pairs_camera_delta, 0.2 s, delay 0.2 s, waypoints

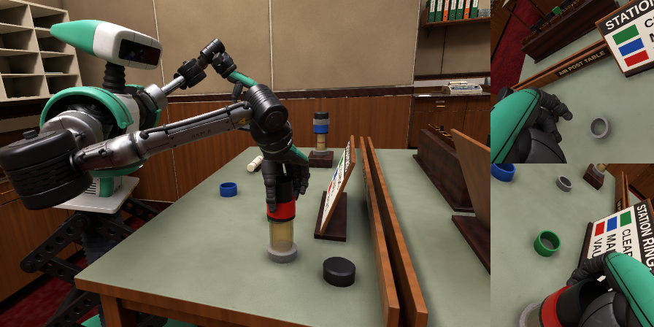R 68 73 613, 4 96 27, 41 -26 87, 55, tips 15 10 124, 21 80 126, 4 81 125, -13 74 122, -28 76 109. L 12 -172 991, 5 95 31, -100 7 -3, 51, tips 15 -2 125, 15 -91 125, 6 -44 75, -10 -40 66, -22 -39 60. Base. Camera 1171, -6 -96 -27

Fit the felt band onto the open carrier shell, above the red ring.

R: position x=-3 y=-43 z=-12 grip=+19 thumb thumb_x=+0 thumb_y=-9 thumb_z=+0 index index_x=+0 index_y=+12 index_z=+0 middle middle_x=+0 middle_y=+11 middle_z=+0 ring ring_x=+0 ring_y=+16 ring_z=+0 little little_x=+1 little_y=+15 little_z=-1 | L: position x=-4 y=+21 z=+94 rotation rx=+6.8 ry=+7.8 rz=+1.8 grip=-19 thumb thumb_x=+0 thumb_y=-16 thumb_z=+0 index index_x=+0 index_y=+16 index_z=+0 middle middle_x=+0 middle_y=+0 middle_z=-2 ring ring_x=+0 ring_y=-1 ring_z=-2 little little_x=+1 little_y=-1 little_z=-1 | base forward=+0 left=+0 turn_left=+0.0
